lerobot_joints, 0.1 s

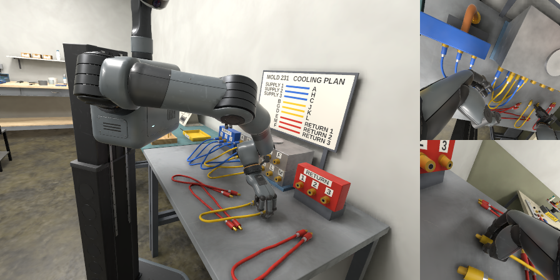R joints 92 9 -107 73 -110 85 -37, 491 49 836, 7 -1 -100, 61 -79 5, 10, tips 17 34 123, 25 61 124, 6 59 124, -13 40 61. L joints -46 55 53 99 -74 105 -98, 271 467 1053, 26 -92 -31, 7 -30 95, 48, tips 17 -15 123, 26 -79 124, 6 -79 124, -13 -40 67. Torso joints 685. Base. Camera 436 -601 1279, -23 93 -30, 96 26 8
{"right_j1.pos": 92.2, "right_j2.pos": 8.5, "right_j3.pos": -107.0, "right_j4.pos": 73.1, "right_j5.pos": -109.9, "right_j6.pos": 85.5, "right_j7.pos": -37.3, "right_grip.pos": 10, "right_thumb_x.pos": 16.6, "right_thumb_y.pos": 33.8, "right_thumb_z.pos": 122.7, "right_index_x.pos": 24.7, "right_index_y.pos": 60.6, "right_index_z.pos": 124.1, "right_middle_x.pos": 5.6, "right_middle_y.pos": 59.4, "right_middle_z.pos": 124.0, "right_ring_x.pos": -13.2, "right_ring_y.pos": 40.2, "right_ring_z.pos": 60.6, "left_j1.pos": -45.8, "left_j2.pos": 55.0, "left_j3.pos": 52.5, "left_j4.pos": 98.7, "left_j5.pos": -74.0, "left_j6.pos": 105.0, "left_j7.pos": -98.2, "left_grip.pos": 50, "left_thumb_x.pos": 17.0, "left_thumb_y.pos": -14.6, "left_thumb_z.pos": 123.2, "left_index_x.pos": 26.5, "left_index_y.pos": -79.0, "left_index_z.pos": 124.2, "left_middle_x.pos": 5.6, "left_middle_y.pos": -78.6, "left_middle_z.pos": 124.3, "left_ring_x.pos": -13.1, "left_ring_y.pos": -40.2, "left_ring_z.pos": 67.3, "t1.pos": 685.4, "forward.pos": 0.0, "left.pos": 0.0, "turn_left.pos": 0.0}

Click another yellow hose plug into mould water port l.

{"right_j1.pos": 92.5, "right_j2.pos": 8.9, "right_j3.pos": -107.1, "right_j4.pos": 74.0, "right_j5.pos": -110.1, "right_j6.pos": 85.5, "right_j7.pos": -36.5, "right_grip.pos": 0, "right_thumb_x.pos": 20.8, "right_thumb_y.pos": 66.0, "right_thumb_z.pos": 107.9, "right_index_x.pos": 23.7, "right_index_y.pos": 45.0, "right_index_z.pos": 118.1, "right_middle_x.pos": 5.6, "right_middle_y.pos": 44.1, "right_middle_z.pos": 116.4, "right_ring_x.pos": -13.2, "right_ring_y.pos": 40.7, "right_ring_z.pos": 58.0, "left_j1.pos": -45.8, "left_j2.pos": 55.0, "left_j3.pos": 52.5, "left_j4.pos": 98.7, "left_j5.pos": -74.0, "left_j6.pos": 104.9, "left_j7.pos": -98.1, "left_grip.pos": 49, "left_thumb_x.pos": 16.9, "left_thumb_y.pos": -14.1, "left_thumb_z.pos": 123.0, "left_index_x.pos": 26.5, "left_index_y.pos": -78.8, "left_index_z.pos": 124.9, "left_middle_x.pos": 5.6, "left_middle_y.pos": -78.6, "left_middle_z.pos": 124.3, "left_ring_x.pos": -13.1, "left_ring_y.pos": -40.2, "left_ring_z.pos": 67.3, "t1.pos": 685.3, "forward.pos": 0.0, "left.pos": 0.0, "turn_left.pos": 0.0}
